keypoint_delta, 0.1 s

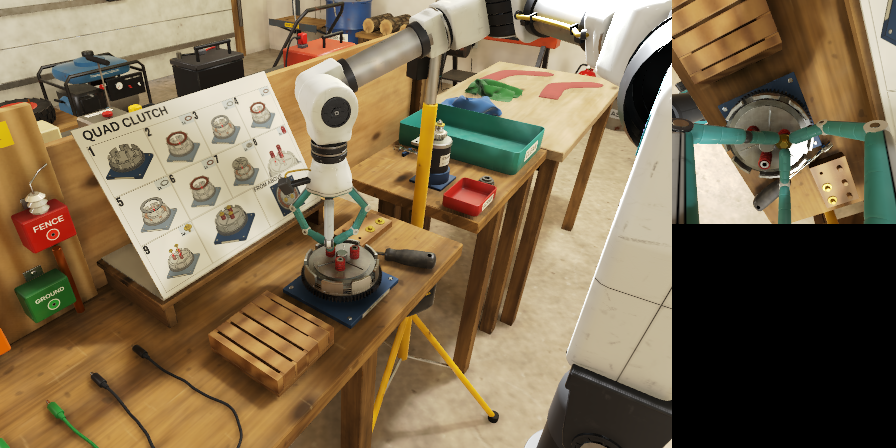R -10 539 723, 0 100 0, 1 0 100, 16, tips 0 -13 166, 12 7 166, -12 8 166. Base. Camera 591, 0 54 84, 100 0 0

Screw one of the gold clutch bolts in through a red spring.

R501502500487500518512500479t500501499i497499499m503498499 B500500500
